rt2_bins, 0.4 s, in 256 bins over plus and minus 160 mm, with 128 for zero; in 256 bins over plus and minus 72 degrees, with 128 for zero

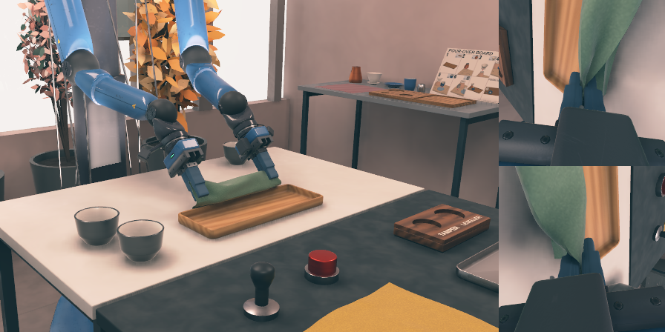R 642 -123 898, 69 2 -73, 73 2 69, 7. L 635 103 898, 68 2 -73, -73 -2 -68, 6. Base. Camera 1643 -837 1316, -73 63 -27, 65 76 2

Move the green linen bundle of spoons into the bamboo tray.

0 162 129 117 128 125 128 240 163 129 117 128 126 128 236 128 128 128
